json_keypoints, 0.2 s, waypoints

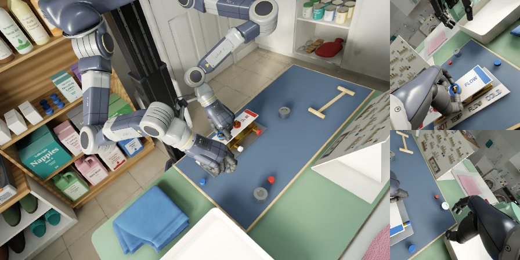R 542 -171 188, 0 0 -100, 82 57 0, 52, tips 15 13 124, 24 80 125, 6 80 126, -10 40 66, -21 39 60. L 415 -39 105, -1 0 -100, -100 6 1, 16, tips 18 -25 107, 17 -67 108, 6 -45 64, -10 -42 58, -21 -41 53. Base. Camera 894 -388 780, -62 33 -71, 64 74 -22
{"right": {"points": [542.5, -170.9, 308.3, 512.7, -191.1, 188.3, 571.6, -150.0, 188.3], "thumb": [15.3, 13.4, 124.2], "index": [23.7, 80.2, 125.4], "middle": [6.4, 80.4, 125.7], "ring": [-9.7, 40.4, 66.3], "little": [-21.4, 38.7, 59.6]}, "left": {"points": [415.2, -38.6, 225.0, 396.9, -37.5, 105.1, 432.4, -39.8, 104.9], "thumb": [17.5, -25.2, 106.7], "index": [17.2, -66.9, 107.7], "middle": [6.3, -44.7, 64.1], "ring": [-9.8, -41.6, 57.7], "little": [-21.5, -40.9, 52.5]}, "base": [0.0, 0.0, 0.000]}

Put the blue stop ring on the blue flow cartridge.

{"right": {"points": [542.2, -170.8, 308.2, 512.4, -190.8, 188.2, 572.1, -150.5, 188.3], "thumb": [15.5, 12.9, 124.6], "index": [24.3, 80.6, 125.4], "middle": [6.3, 80.2, 125.6], "ring": [-9.7, 40.5, 65.9], "little": [-21.2, 38.7, 59.6]}, "left": {"points": [414.6, -37.8, 217.7, 404.4, -38.1, 97.7, 424.8, -39.2, 97.8], "thumb": [15.5, -27.2, 105.7], "index": [18.3, -62.8, 106.5], "middle": [6.3, -44.8, 64.0], "ring": [-9.9, -41.8, 57.5], "little": [-20.8, -39.6, 53.7]}, "base": [-0.3, 0.2, 0.000]}
